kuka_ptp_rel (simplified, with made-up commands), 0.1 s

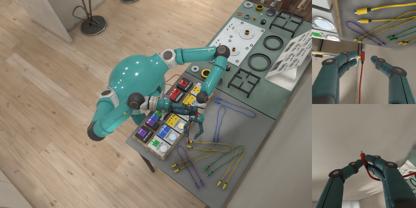R joints 134 62 -57 86 85 -50 -132, 566 -14 625, 74 66 -11, -27 15 -95, 3, tips 0 -10 145, 12 10 147, -12 9 146. L joints 104 74 -88 124 -114 21 123, 499 33 127, 41 -72 -56, 86 51 -1, 32, tips 0 25 145, 12 -24 146, -12 -24 146. Torso joints 441. Base. Camera 882 -300 1475, -45 19 -87, 60 79 -13

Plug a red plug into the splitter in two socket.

R: PTP_REL {A1 0.01, A2 -0.01, A3 -0.03, A4 0.11, A5 -0.08, A6 -0.01, A7 0.14}
R: GRIP(0.0)
L: PTP_REL {A1 0.81, A2 -2.02, A3 -0.54, A4 -1.42, A5 -0.83, A6 0.29, A7 1.33}
L: GRIP(26.3)
